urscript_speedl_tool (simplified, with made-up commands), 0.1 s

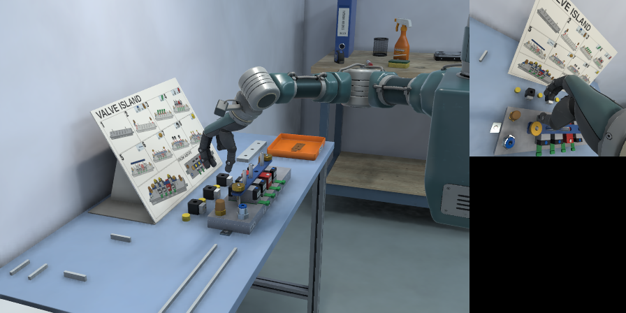R -43 424 1110, -1 100 0, -76 -1 65, 37, tips 12 22 123, 24 76 125, 6 72 124, -10 40 59, -21 40 54. Base. Camera 556, 0 34 94, 100 1 0

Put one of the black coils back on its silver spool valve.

speedl(in_tool([0.030, 0.105, 0.173, -0.05, 0.04, -0.65]), a=5)
rq_move(118)
set_thumb([0.011, -0.014, 0.008])
set_index([0.000, 0.000, 0.000])
set_middle([0.000, 0.000, 0.000])
set_ring([0.000, 0.000, 0.000])
set_little([0.005, -0.002, 0.009])
set_base([0.000, 0.000, 0.00])
